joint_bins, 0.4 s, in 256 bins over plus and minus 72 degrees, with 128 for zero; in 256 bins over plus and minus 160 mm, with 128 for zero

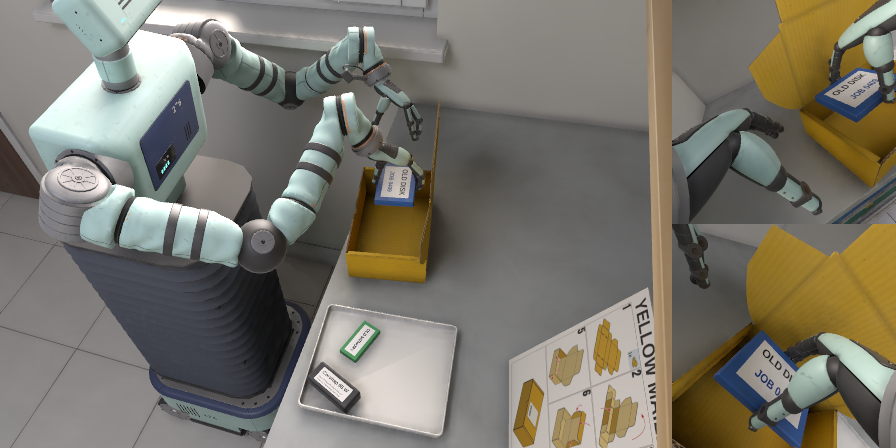R joints 76 5 -52 82 65 -118 105, 512 123 114, 0 0 -100, 99 12 0, 77, tips 13 -5 105, 18 85 105, 4 84 105. L joints 22 35 12 121 91 -111 64, 469 271 114, -2 -42 -91, -100 5 0, 81, tips 13 10 103, 18 -89 104, 4 -90 105. Torso joints 239. Base. Camera 715 -677 952, -26 60 -76, 95 30 -9

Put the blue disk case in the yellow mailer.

126 128 126 128 125 131 126 196 128 128 128 128 128 128 128 128 128 128 128 128 128 128 128 128 255 128 128 128 128 128 128 128 128 128 128 128 128 128
